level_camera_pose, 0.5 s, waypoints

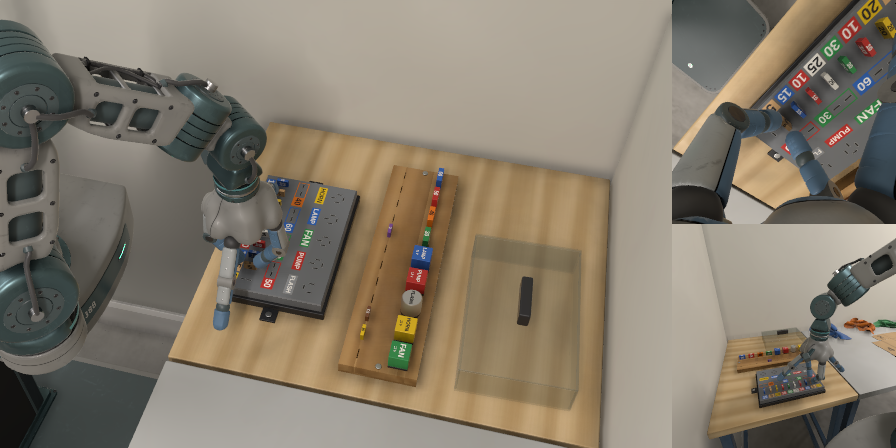R -121 973 789, 2 100 7, 97 0 -24, 13, tips 0 -16 158, 121 0 141, 0 16 157, -123 0 139. Base. Camera 1833, 1 75 66, 100 -1 0
R470743447502600507597500476013t500500500i500500500m500500500r500500500 B500500500

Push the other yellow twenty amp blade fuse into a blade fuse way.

R477737443503600506588500452014i503500497r499500499
